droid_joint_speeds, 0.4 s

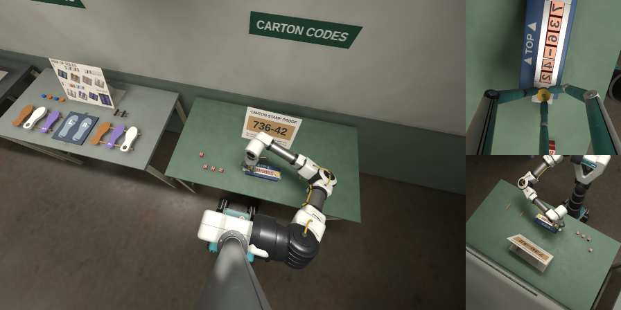R joints 58 28 -74 106 -118 97 93, 399 -9 62, -1 0 -100, -93 36 0, 22, tips 0 -17 199, 16 8 199, -14 10 198. Torso joints 421. Base. Camera 41 8 1121, 37 10 -93, 24 -97 0

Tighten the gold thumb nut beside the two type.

[-0.05, -0.02, 0.08, -0.01, -0.04, 0.07, 0.53, 0.96, 0.000, 0.009, -0.004, -0.014, -0.002, -0.005, 0.006, -0.007, -0.003, 0.000, 0.000, 0.000, 0.000]
